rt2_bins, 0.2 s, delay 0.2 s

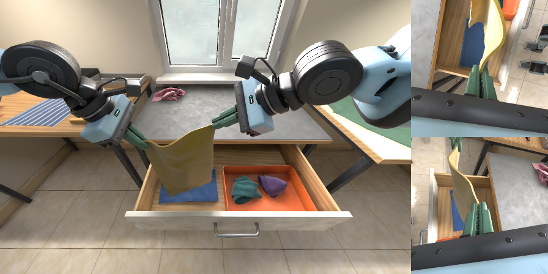R 517 -32 401, 31 68 -67, 89 4 45, 2. L 494 163 351, 16 -34 -93, -99 -1 -17, 3. Base. Head 0 43. Camera 241 0 610, 73 0 -68, 0 -100 0

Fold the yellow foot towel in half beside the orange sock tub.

0 122 129 121 114 150 126 253 127 133 127 142 129 130 243 128 128 128 128 128
